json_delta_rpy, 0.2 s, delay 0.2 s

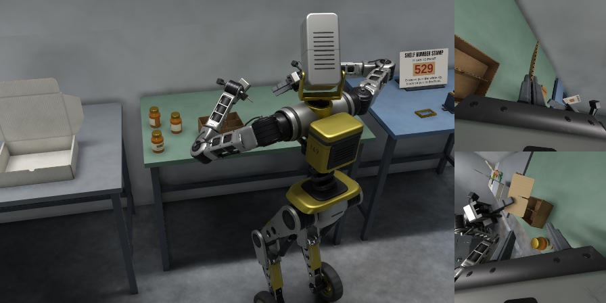R 430 -99 212, 34 80 -49, 46 -60 -65, 64. L 496 43 210, 60 -59 -54, -7 -71 70, 2. Base. Camera -981 977 1174, 69 -40 -60, -50 -87 1

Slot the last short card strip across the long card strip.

{"right": {"position": {"x": -6.5, "y": 1.7, "z": -4.7}, "rotation": {"roll": -6.4, "pitch": -3.3, "yaw": 3.6}}, "left": {"position": {"x": -2.4, "y": 13.1, "z": -4.9}, "rotation": {"roll": 7.7, "pitch": -0.7, "yaw": -1.3}, "grip": 0.00}}
